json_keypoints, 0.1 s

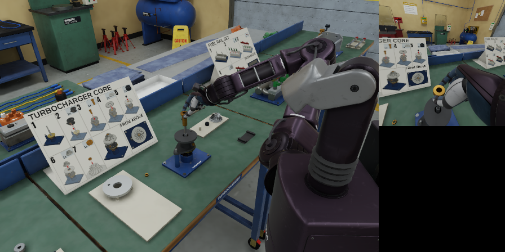R 325 -500 219, 59 9 -80, 20 -98 4, 13, tips 12 22 104, 13 57 105, 6 38 53, -8 35 47, -18 35 43. Base. Camera 252 360 716, 6 -84 -54, -100 -5 -3
{"arm": {"points": [254.5, -511.0, 315.8, 321.8, -484.2, 218.7, 328.3, -516.3, 219.9], "thumb": [12.4, 21.9, 104.3], "index": [13.2, 56.9, 105.2], "middle": [5.6, 37.6, 52.6], "ring": [-8.1, 35.4, 47.2], "little": [-18.4, 34.8, 43.1]}, "base": [0.0, 0.0, 0.000]}

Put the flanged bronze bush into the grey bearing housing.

{"arm": {"points": [254.8, -511.1, 287.5, 323.3, -490.6, 190.6, 327.3, -510.2, 191.3], "thumb": [13.8, 36.7, 99.9], "index": [14.5, 42.1, 101.2], "middle": [5.6, 37.6, 52.5], "ring": [-8.2, 34.7, 47.8], "little": [-18.2, 34.9, 43.2]}, "base": [0.1, 0.1, 0.000]}
